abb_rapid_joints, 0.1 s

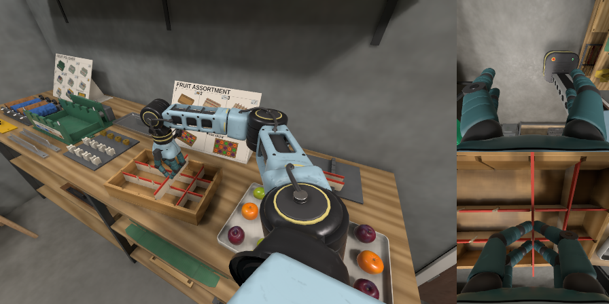R joints 76 68 -76 85 -95 93 8, 491 -420 90, -3 0 -100, -99 -14 3, 0, tips 18 -6 130, 19 6 130, -19 6 130, -19 -6 130. L joints 28 120 -6 119 -55 97 -68, 321 384 297, 0 0 -100, 0 -100 0, 112, tips 19 66 131, 19 -66 131, -19 -66 131, -19 66 131. Torso joints 645. Base. Head -62 38. Camera 93 -77 558, 37 -70 -61, -89 -46 0
T_ROB_R: MoveAbsJ [76.1,67.9,-75.6,85.0,-94.8,92.5,8.3], vmax, fine, tool0;
T_ROB_R: g_MoveTo 0.0;
T_ROB_R: Set_thumb [18.5,-6.2,129.8];
T_ROB_R: Set_index [18.6,6.4,130.4];
T_ROB_R: Set_middle [-18.6,6.4,130.4];
T_ROB_R: Set_ring [-18.6,-6.3,130.2];
T_ROB_L: MoveAbsJ [28.1,119.7,-6.3,118.9,-55.0,97.1,-67.9], vmax, fine, tool0;
T_ROB_L: g_MoveTo 111.7;
T_ROB_L: Set_thumb [18.6,66.1,131.0];
T_ROB_L: Set_index [18.6,-66.1,131.1];
T_ROB_L: Set_middle [-18.6,-66.1,131.1];
T_ROB_L: Set_ring [-18.6,66.1,131.0];
Set_torso [644.8];
Set_base [0.0,0.0,0.0];
Set_head [-62.4,37.8];

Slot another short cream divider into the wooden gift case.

T_ROB_R: MoveAbsJ [73.6,67.6,-76.5,84.6,-95.5,89.2,8.2], vmax, fine, tool0;
T_ROB_R: Set_thumb [18.5,11.9,119.7];
T_ROB_R: Set_index [18.6,-24.1,108.4];
T_ROB_R: Set_middle [-18.6,-24.1,108.4];
T_ROB_R: Set_ring [-18.6,23.2,109.6];
T_ROB_L: MoveAbsJ [28.0,119.7,-6.2,118.9,-55.0,97.1,-67.9], vmax, fine, tool0;
Set_head [-62.2,37.8];
